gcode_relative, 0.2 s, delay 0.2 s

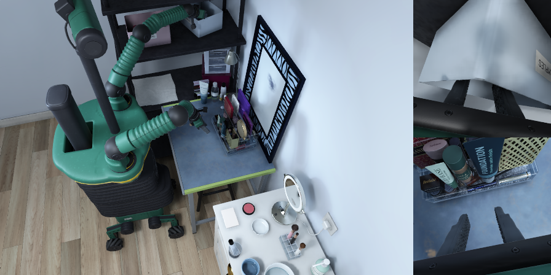R 525 83 83, 45 5 -89, 11 -99 0, 45. L 625 681 465, 44 70 -56, -85 53 0, 38. Base. Camera 302 -1029 1479, 12 59 -80, 98 -20 0

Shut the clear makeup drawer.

T2 G91 G1 X-3.5 Y-5.5 Z7.5 A3.2 B-2.2 C0.0 S38.0
